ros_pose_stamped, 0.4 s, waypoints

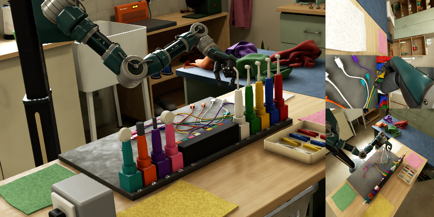R 637 -205 125, -14 -56 -82, 97 -24 0, 10, tips 15 28 125, 15 65 126, 6 43 74, -10 40 66, -21 39 59. Base. Camera 281 -2012 710, 6 94 -34, 99 -9 -8
pose: {position: {x: 0.6365, y: -0.2051, z: 0.1254}, orientation: {x: 0.750, y: 0.590, z: -0.237, w: 0.185}}
gripper: {position: 0.0103}
thumb: {thumb_x: 0.0150, thumb_y: 0.0285, thumb_z: 0.1247}
index: {index_x: 0.0153, index_y: 0.0645, index_z: 0.1257}
middle: {middle_x: 0.0063, middle_y: 0.0431, middle_z: 0.0742}
ring: {ring_x: -0.0102, ring_y: 0.0404, ring_z: 0.0660}
little: {little_x: -0.0214, little_y: 0.0388, little_z: 0.0595}
base: {forward: 0.0000, left: 0.0000, turn_left: 0.000}

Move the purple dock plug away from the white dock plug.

pose: {position: {x: 0.6853, y: -0.1455, z: 0.0707}, orientation: {x: 0.802, y: 0.518, z: -0.248, w: 0.165}}
gripper: {position: 0.0102}
thumb: {thumb_x: 0.0151, thumb_y: 0.0284, thumb_z: 0.1247}
index: {index_x: 0.0158, index_y: 0.0641, index_z: 0.1256}
middle: {middle_x: 0.0062, middle_y: 0.0433, middle_z: 0.0737}
ring: {ring_x: -0.0103, ring_y: 0.0404, ring_z: 0.0662}
little: {little_x: -0.0210, little_y: 0.0389, little_z: 0.0595}
base: {forward: 0.0001, left: 0.0000, turn_left: 0.000}
